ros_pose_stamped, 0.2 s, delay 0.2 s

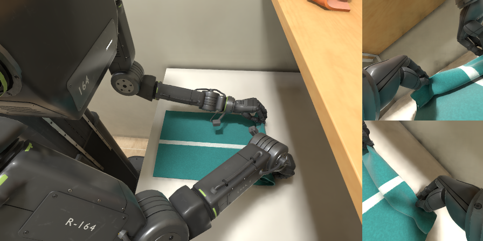R 553 -11 821, -8 7 -99, 98 18 -6, 1, tips 13 29 105, 18 42 105, 4 43 106, -11 39 102, -23 40 92. L 535 144 855, 75 -16 -64, -65 3 -76, 0, tips 14 -33 104, 18 -42 105, 2 -41 107, -10 -38 102, -23 -40 92. Base. Camera 319 -258 1390, -11 57 -81, 99 12 -5
right_pose: {position: {x: 0.5528, y: -0.0114, z: 0.8209}, orientation: {x: -0.640, y: -0.766, z: -0.004, w: 0.053}}
right_gripper: {position: 0.0010}
right_thumb: {thumb_x: 0.0130, thumb_y: 0.0289, thumb_z: 0.1047}
right_index: {index_x: 0.0182, index_y: 0.0417, index_z: 0.1054}
right_middle: {middle_x: 0.0036, middle_y: 0.0434, middle_z: 0.1065}
right_ring: {ring_x: -0.0109, ring_y: 0.0389, ring_z: 0.1019}
right_little: {little_x: -0.0233, little_y: 0.0402, little_z: 0.0917}
left_pose: {position: {x: 0.5352, y: 0.1442, z: 0.8546}, orientation: {x: -0.608, y: 0.672, z: -0.342, w: 0.250}}
left_gripper: {position: 0.0000}
left_thumb: {thumb_x: 0.0139, thumb_y: -0.0332, thumb_z: 0.1041}
left_index: {index_x: 0.0185, index_y: -0.0415, index_z: 0.1053}
left_middle: {middle_x: 0.0025, middle_y: -0.0409, middle_z: 0.1069}
left_ring: {ring_x: -0.0104, ring_y: -0.0380, ring_z: 0.1021}
left_little: {little_x: -0.0233, little_y: -0.0398, little_z: 0.0921}
base: {forward: 0.0000, left: 0.0000, turn_left: 0.000}

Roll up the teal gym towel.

right_pose: {position: {x: 0.5491, y: -0.0116, z: 0.8349}, orientation: {x: -0.641, y: -0.755, z: -0.128, w: -0.047}}
right_gripper: {position: 0.0000}
right_thumb: {thumb_x: 0.0192, thumb_y: 0.0715, thumb_z: 0.0778}
right_index: {index_x: 0.0142, index_y: 0.0167, index_z: 0.0904}
right_middle: {middle_x: 0.0044, middle_y: 0.0281, middle_z: 0.0978}
right_ring: {ring_x: -0.0108, ring_y: 0.0393, ring_z: 0.1017}
right_little: {little_x: -0.0231, little_y: 0.0407, little_z: 0.0917}
left_pose: {position: {x: 0.5352, y: 0.1438, z: 0.8548}, orientation: {x: -0.607, y: 0.672, z: -0.342, w: 0.250}}
left_thumb: {thumb_x: 0.0198, thumb_y: -0.0724, thumb_z: 0.0773}
left_index: {index_x: 0.0139, index_y: -0.0162, index_z: 0.0902}
left_middle: {middle_x: 0.0051, middle_y: -0.0266, middle_z: 0.0978}
left_ring: {ring_x: -0.0104, ring_y: -0.0386, ring_z: 0.1026}
left_little: {little_x: -0.0231, little_y: -0.0406, little_z: 0.0920}
base: {forward: 0.0001, left: 0.0000, turn_left: 0.000}
